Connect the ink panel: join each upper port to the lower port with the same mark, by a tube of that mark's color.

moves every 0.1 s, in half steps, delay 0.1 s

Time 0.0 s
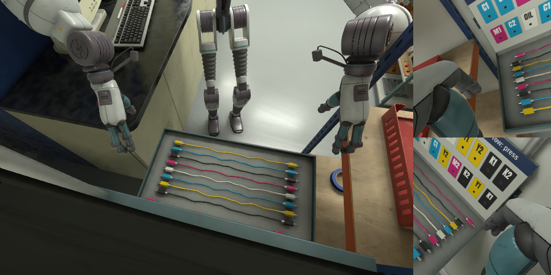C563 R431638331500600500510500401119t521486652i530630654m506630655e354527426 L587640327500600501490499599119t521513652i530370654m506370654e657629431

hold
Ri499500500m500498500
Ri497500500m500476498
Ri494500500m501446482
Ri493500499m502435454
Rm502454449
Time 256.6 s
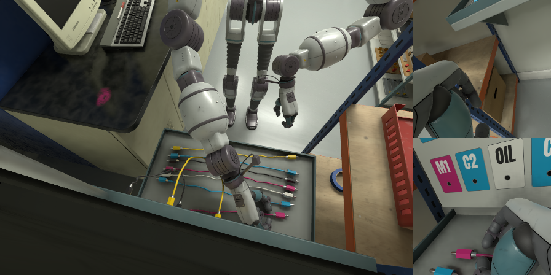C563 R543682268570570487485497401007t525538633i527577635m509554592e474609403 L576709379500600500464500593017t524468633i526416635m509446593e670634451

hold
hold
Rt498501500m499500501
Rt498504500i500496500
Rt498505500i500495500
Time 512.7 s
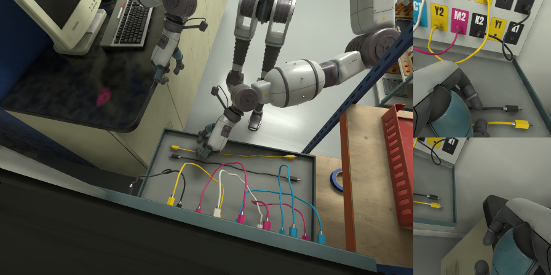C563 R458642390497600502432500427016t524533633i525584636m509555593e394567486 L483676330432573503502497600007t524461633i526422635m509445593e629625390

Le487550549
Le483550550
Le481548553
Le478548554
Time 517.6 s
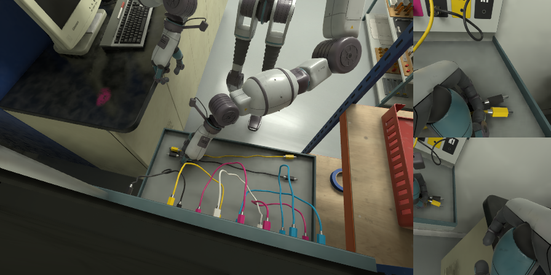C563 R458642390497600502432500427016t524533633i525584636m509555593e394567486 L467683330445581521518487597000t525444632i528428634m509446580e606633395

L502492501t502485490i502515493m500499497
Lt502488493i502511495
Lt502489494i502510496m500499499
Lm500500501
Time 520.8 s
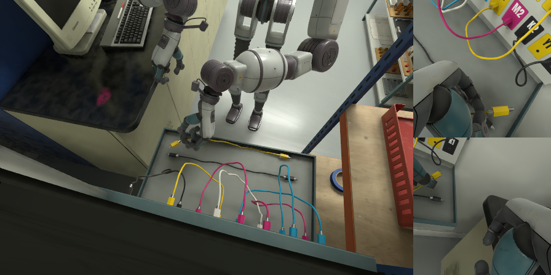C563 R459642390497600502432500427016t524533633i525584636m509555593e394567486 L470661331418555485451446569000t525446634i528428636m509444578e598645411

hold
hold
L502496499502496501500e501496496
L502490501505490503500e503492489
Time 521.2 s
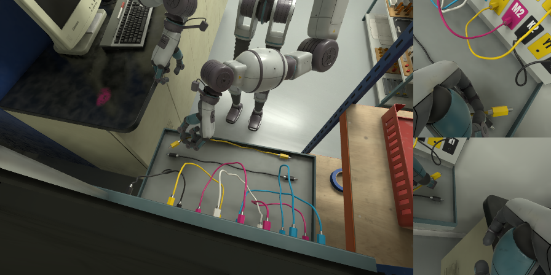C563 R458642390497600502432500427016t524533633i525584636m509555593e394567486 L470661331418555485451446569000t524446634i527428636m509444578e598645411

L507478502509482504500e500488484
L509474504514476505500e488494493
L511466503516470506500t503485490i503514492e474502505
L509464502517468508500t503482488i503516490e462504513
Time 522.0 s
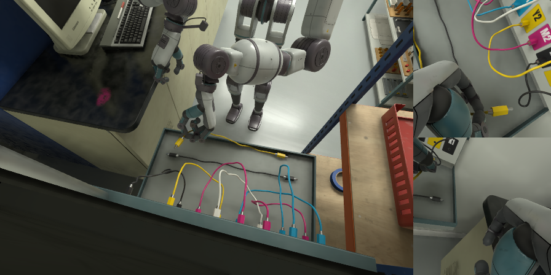C563 R458642390497600502432500427016t524533633i525584636m509555593e394567486 L473650329422553467438432538000t524445634i527428636m509444578e589643411

L489480437514474505500e442470477
L482494426509480504500e446464469
L477512415504488501500t505475481i505524484e453462465
L471526410502494499500e457458464
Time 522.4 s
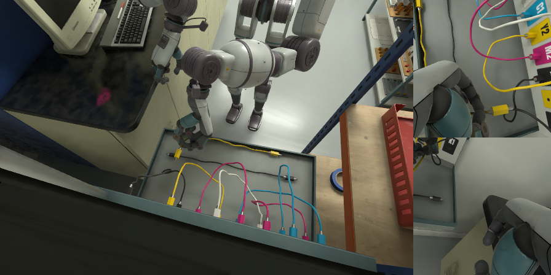C563 R458642390497600502432500427016t524533633i525584636m509555593e394567486 L471646317427553458435426519000t525445634i528428636m509444578e577638407

L466544416t505474480i505525483e460460468
L462552423e459460472
L468550436
L473536447
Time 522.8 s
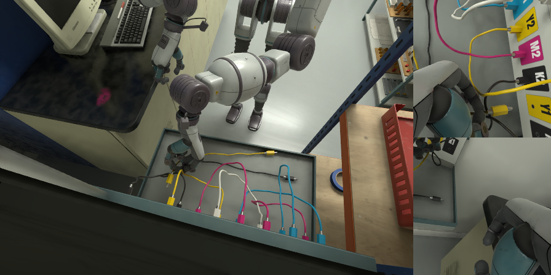C563 R459643390497600502432500427016t524533633i525584636m509555593e394567486 L464654299428554457435426516000t524445634i527428636m509444578e568629400

L484520463
L492510477
L497504488t505475481i505524484
Lt504479485i504521487m500500499
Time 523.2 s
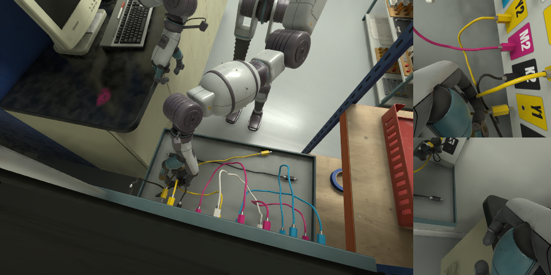C563 R458642390497600502432500427016t524533633i525584636m509555593e394567486 L460659291428554457435426516000t525445634i527428636m509444578e562623396

Lt503482488i503517490m500499498
Lt502486491i502514493
Lt501486491i501513493
L500500500m500501501
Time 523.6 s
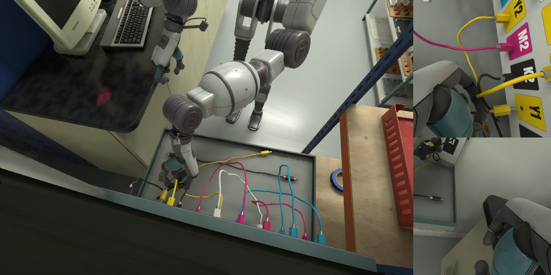C563 R458642390497600502432500427016t524533633i525584636m509555593e394567486 L460660290428554456435426516000t526445635i530428636m509443576e562623396

Lt502486491i502513493m500501502
hold
hold
hold
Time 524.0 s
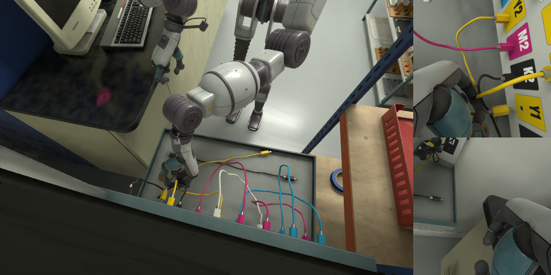C563 R458642390497600502432500427016t524533633i525584636m509555593e394567486 L460660290428554456435426516000t524445635i527428636m509444578e562623396

hold
L496496493506500500500e496480485
L492492488514500498500e488462470
L491486484513500496500t503485490i503514492e482454466
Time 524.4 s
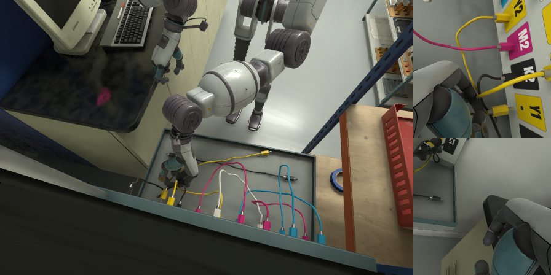C563 R459642390497600502432500427016t524533633i525584636m509555593e394567486 L460660290428555457435426515000t524445635i527428636m509444578e562622395

L492494488513500496500t503482488i503517490e484460471
L495496489t503483488e492470477
L497496490e499478482
L498504494i493512492e503486487
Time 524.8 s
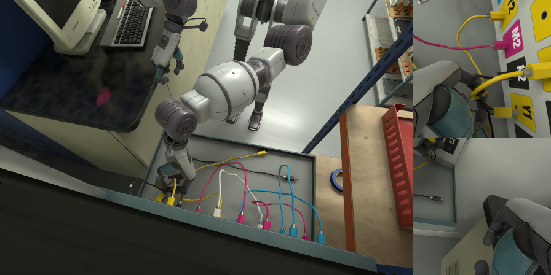C563 R458642390497600502432500427016t524533633i525584636m509555593e394567486 L458658287429559462433426509000t530446635i537431635m509444578e559614389

L498506494t496485491i491508495e503488489
L496506495i493510494e500490492
L496504495i498512493
L498504494
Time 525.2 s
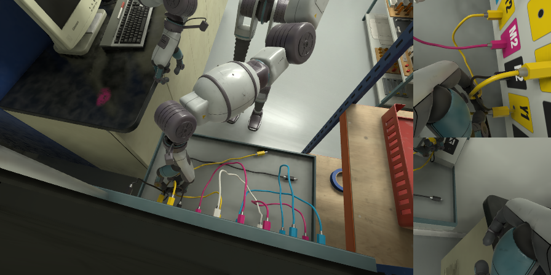C563 R459642390497600502432500427016t524533633i525584636m509555593e394567486 L458659286429559462433426509000t523445634i528428636m509444578e560611387

L498502494
hold
Lt505484489i503515491
Lt506482487i504518489
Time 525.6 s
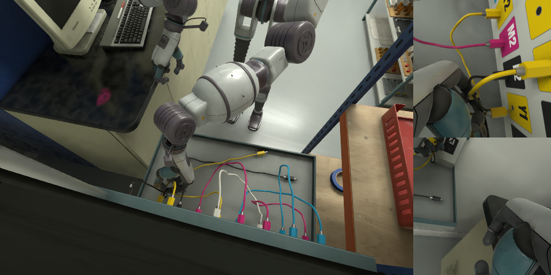C563 R459642390497600502432500427016t524533633i525584636m509555593e394567486 L457659286429559462433426509000t522445634i527428636m509444578e559610387

Lt506479486i504520488
L499500498t507476483i505523485
L501500504t508474480i506525483
L503500510t507474480
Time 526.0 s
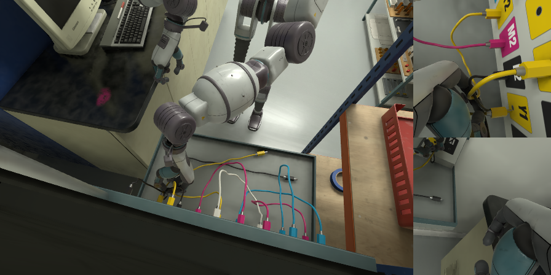C563 R458642390497600502432500427016t524533633i525584636m509555593e394567486 L457659286429559462433426509000t523445634i527428636m509444578e559610387

L505500519
L506498523t507477484i505522486
Lt506480487i504519489m500499498
L499496498t505484489i503515491
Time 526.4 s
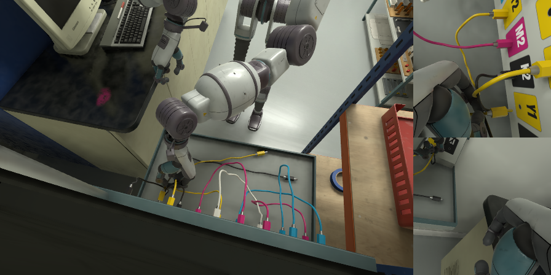C563 R458643390497600502432500427016t524533633i525584636m509555593e394567486 L458659289429559462433426509000t522445634i527428636m509444578e561614388

Lt504487491i502513493m500500499
L499502496m500501501
hold
hold
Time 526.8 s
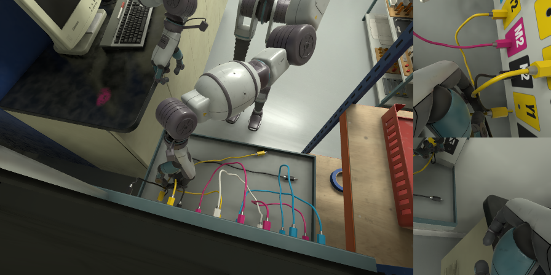C563 R458643390497600502432500427016t524533633i525584636m509555593e394567486 L458659289429559462433426509000t522445634i527428636m509444577e561614388

Lm500500501
hold
L502500499
hold
hold
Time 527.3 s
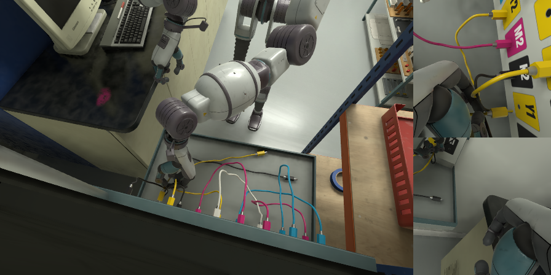C563 R458642390497600502432500427016t524533633i525584636m509555593e394567486 L458659289429559462433426509000t522445634i527428636m509444578e561614388

hold
L500498494498492501500
L499496490496488501500
L497498490496490501500
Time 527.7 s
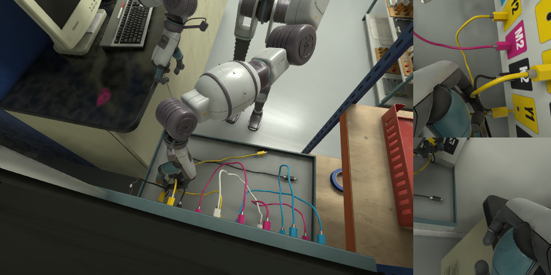C563 R459642390497600502432500427016t524533633i525584636m509555593e394567486 L459658288430559459433426507000t522445634i527428636m509444578e561614388

L498500492
L498502492
hold
L498502494
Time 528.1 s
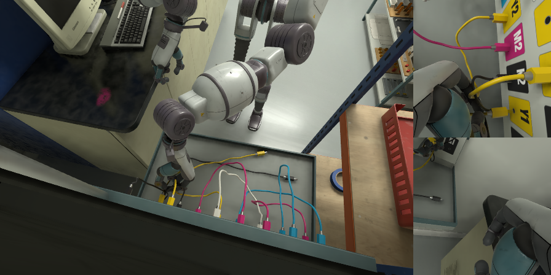C563 R458642390497600502432500427016t524533633i525584636m509555593e394567486 L458659286431558456433426506000t522445634i527428636m509444578e559613388

L498502494
L498500494
L498500494t505485490i503514492
Lt505482489i503516491
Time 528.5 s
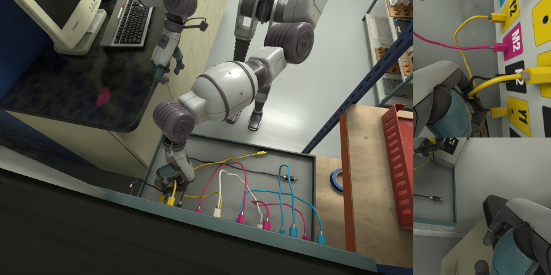C563 R458642390497600502432500427016t524533633i525584636m509555593e394567486 L458659285431558456433426506000t522445634i527428636m509444578e559612388

Lt506480487i504519489
Lt506478485i504521487
Lt507476483i505523485
Lt507474480i505525483
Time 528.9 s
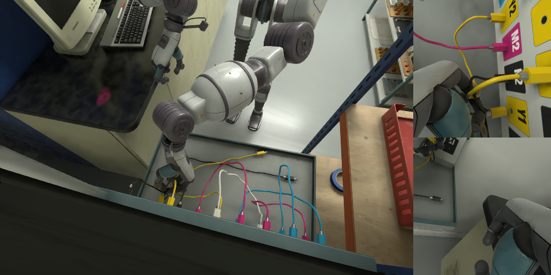C563 R459642390497600502432500427016t524533633i525584636m509555593e394567486 L458658285431558456433426506000t523445634i528428636m509444578e558611388

L501502502
L502502506
L502502506
L501498504t507475482i505524484
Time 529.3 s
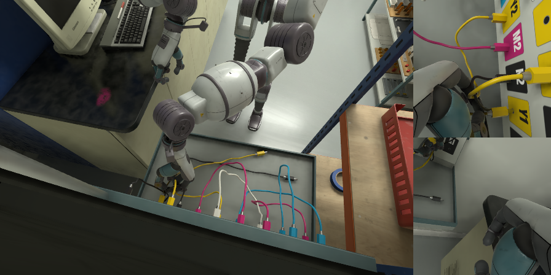C563 R458642390497600502432500427016t524533633i525584636m509555593e394567486 L458659286431558456433426506000t523445634i528428636m509444578e559612388

L499496498t506478485i504520487m500500499
L498498494t505482488i503517490m500499497
L498498492t505486491i503513493m500499498
L498500494
